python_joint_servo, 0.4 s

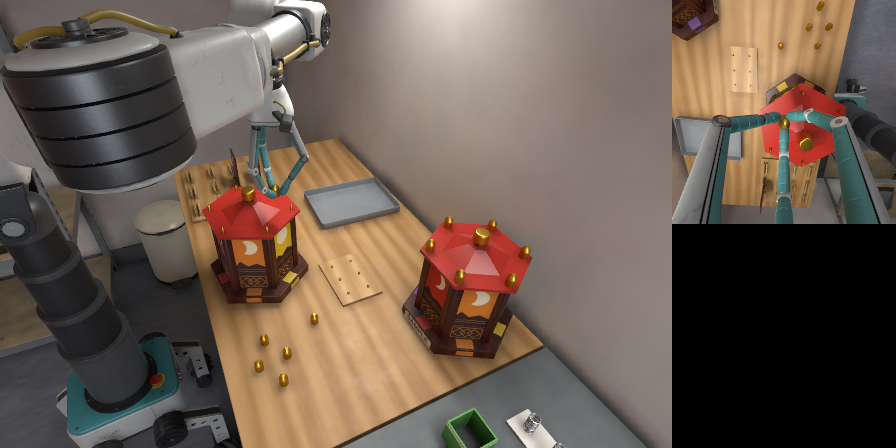R joints 105 59 -104 108 -83 87 78, 456 -234 255, 0 1 -100, -87 50 0, 11, tips 0 -11 198, 10 5 200, -12 7 200. Torso joints 443. Camera 254 -837 674, 38 68 -63, 88 -48 1
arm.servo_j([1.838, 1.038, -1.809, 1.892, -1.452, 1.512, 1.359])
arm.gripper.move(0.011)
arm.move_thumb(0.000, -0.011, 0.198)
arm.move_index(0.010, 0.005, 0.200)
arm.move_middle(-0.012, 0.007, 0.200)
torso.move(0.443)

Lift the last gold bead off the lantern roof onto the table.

arm.servo_j([1.783, 1.270, -1.874, 1.931, -1.554, 1.450, 1.174])
arm.gripper.move(0.000)
arm.move_thumb(0.000, -0.003, 0.196)
arm.move_index(-0.005, 0.000, 0.194)
arm.move_middle(0.001, -0.001, 0.194)
